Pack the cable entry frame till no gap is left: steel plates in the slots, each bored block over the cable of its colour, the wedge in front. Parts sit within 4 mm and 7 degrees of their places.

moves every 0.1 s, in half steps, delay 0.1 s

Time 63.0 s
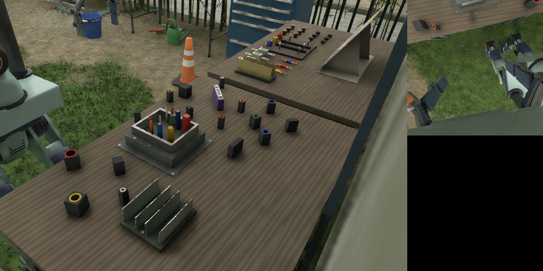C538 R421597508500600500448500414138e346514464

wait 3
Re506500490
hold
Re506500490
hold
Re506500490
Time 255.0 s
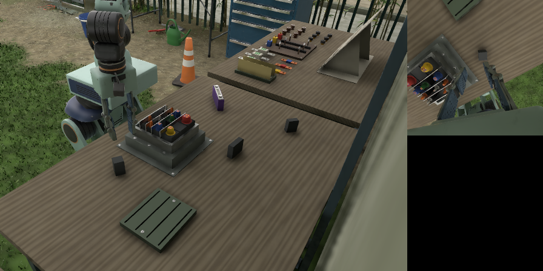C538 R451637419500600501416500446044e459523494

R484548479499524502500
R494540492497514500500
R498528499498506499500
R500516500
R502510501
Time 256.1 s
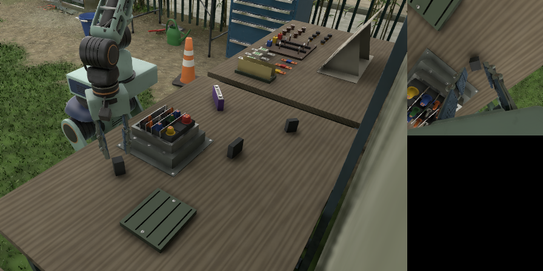C538 R449648416500600500410500457044e464528486

R501528498
R501524498
R500518500
R499510502
R500506500
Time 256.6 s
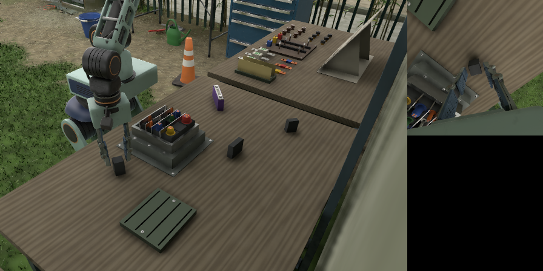C538 R449654416500600500409500458044e466530483

hold
hold
R500500500500500500460
R500500500500500500460
R500500500500500500460
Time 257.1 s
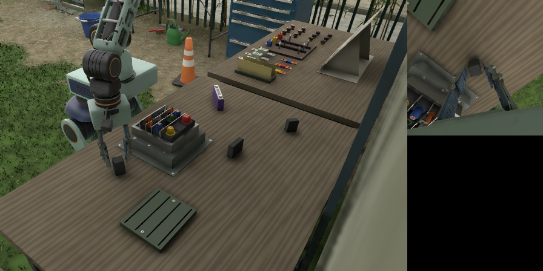C538 R449655416500600500409500458039e466530483

R500500500500500500466
hold
hold
hold
hold
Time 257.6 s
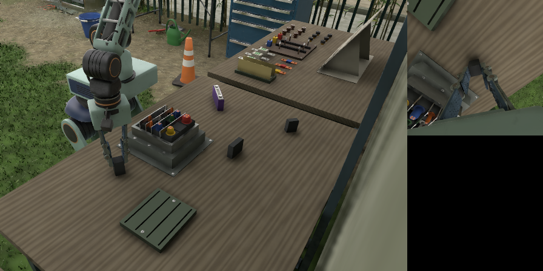C538 R449655416500600500409500458028e466530483

R499490502
R499476502
R502454501500498500500
R503436503500494500500e484478534
R506416508500488500500e473472548
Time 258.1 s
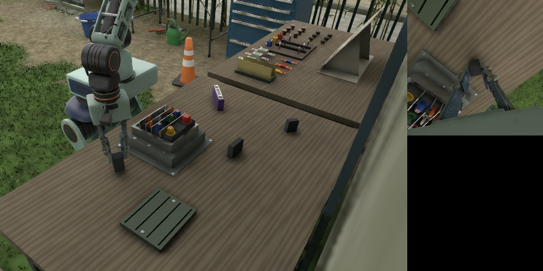C538 R449648416500600499410500457028e463526488

R514406514500482500500
R526408528502476501500
R540416536503472500500
R554436551503470500500
R565456563502470501500
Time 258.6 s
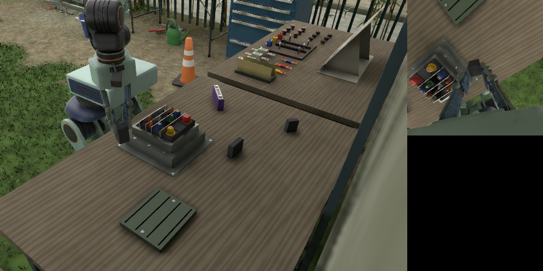C538 R456624422500600499420500439028e447517504

R573478569500472500500
R574494570501472498500
R571504565501474498500
R563508559503478500500
R548516546501484498500
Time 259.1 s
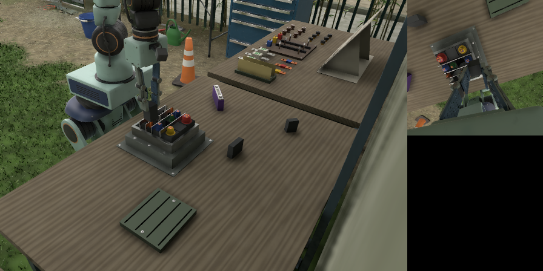C538 R475621440500600499439499421028e433514509

R532522530501490498500
R517524514
R506522505
R500516500
R498508499
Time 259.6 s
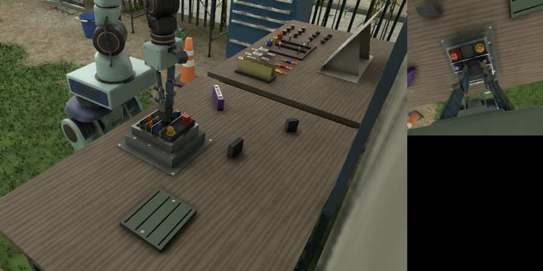C538 R481626446500600500444500417028e437515510

R500504500
hold
hold
hold
R500502500
R501504498
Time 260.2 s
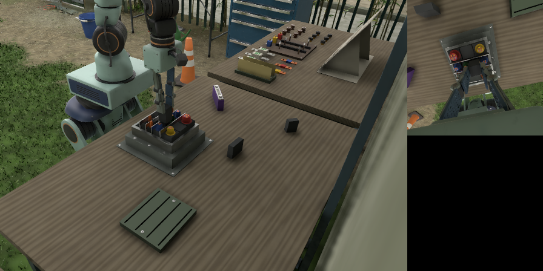C538 R481627446500600500444500417028e437515510

R501508498
R501510498
R500510500
R500510500
R500510500
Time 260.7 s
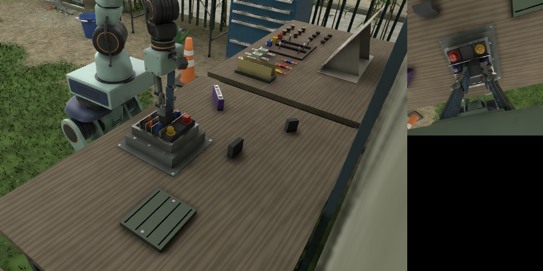C538 R481630446500600500444500417028e440515510

R500510500e515502504
R500510500
R500510500
R498512499
R500512500
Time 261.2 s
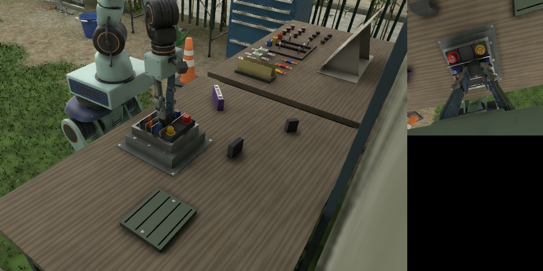C538 R481633446500600500444500417028e443516510

R502510501
R500510500
R500510500
R500508500
R500504500500500500510
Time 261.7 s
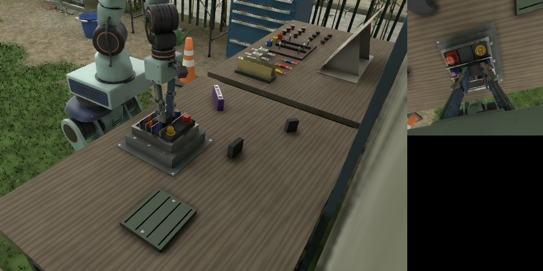C538 R481636446500600500444500417028e447516510

R500502500500500500507
hold
hold
hold
hold
hold
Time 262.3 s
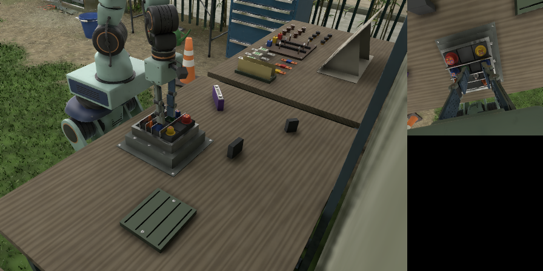C538 R481636446500600500444500417035e447516510

R501490498
R507478501500500500519
R528476508500502500500
R551482517500504500500
R578490522500508500500
